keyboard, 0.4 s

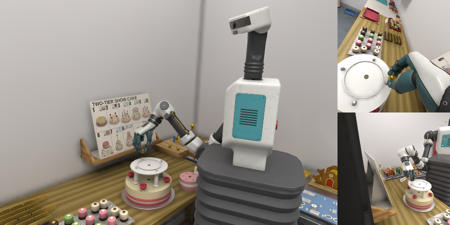R -110 480 1142, -1 98 -21, -89 -10 -44, 9, tips 15 32 125, 24 55 126, 5 57 125, -10 43 56, -22 41 51. Base. Camera 691, 1 25 97, 100 -4 0

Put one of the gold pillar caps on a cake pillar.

> f16 w1 i4 q4 j1 x9
